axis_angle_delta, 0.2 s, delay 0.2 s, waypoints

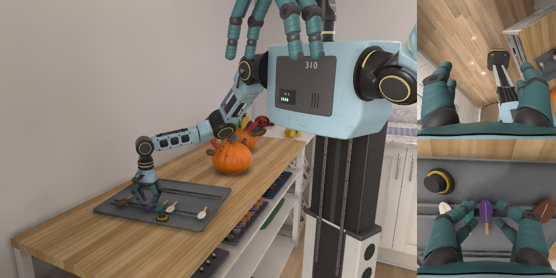R 366 -517 46, 0 0 -100, 65 -76 0, 32, tips 19 -24 131, 19 24 131, -19 24 131, -19 -24 131. L 449 239 594, 0 0 -100, 0 -100 0, 112, tips 19 66 131, 19 -66 131, -19 -66 131, -19 66 131. Base. Camera 762 583 587, -51 -82 -25, -85 53 -1

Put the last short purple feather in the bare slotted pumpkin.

right position: 0.4 0.2 -2.0; rotation: -0.15 -0.31 0.94 1.1; gripper: 3.3; thumb: 0.0 0.0 0.0; index: 0.0 0.0 0.0; middle: 0.0 0.0 0.0; ring: 0.0 0.0 -0.1
left position: 0.0 -0.1 0.0; rotation: -0.77 -0.54 -0.34 0.1
base: 0.0 0.0 0.0
